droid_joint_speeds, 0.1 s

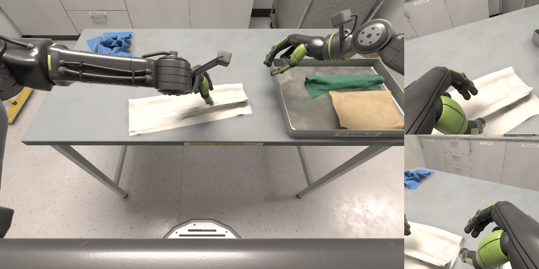R joints 80 60 -85 90 115 -38 15, 560 -204 947, -10 64 -76, 98 20 5, 25, tips 15 27 125, 23 67 126, 6 67 125, -10 40 66, -21 39 60. L joints 91 26 -103 109 43 -63 115, 502 -22 892, 5 -40 -92, -99 -13 0, 40, tips 15 -20 124, 24 -74 125, 6 -74 125, -10 -40 66, -22 -39 60. Torso joints 373. Base. Head 0 58. Camera 92 -1 1327, 53 0 -85, 0 -100 0

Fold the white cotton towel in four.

[-0.28, 0.00, 0.31, -0.19, 0.44, -0.14, -0.32, 0.74, 0.000, 0.000, 0.000, 0.000, 0.000, 0.000, 0.000, 0.000, 0.000, 0.000, 0.000, 0.000, 0.000, 0.000, 0.000, -0.17, -0.31, 0.05, -0.28, -0.20, -0.01, 0.28, 0.59, 0.000, 0.000, 0.000, 0.000, 0.000, 0.000, 0.000, 0.000, 0.000, 0.000, 0.000, 0.000, 0.000, 0.000, 0.000, -0.009, 0.000, 0.000, 0.00, 0.00, 0.00]
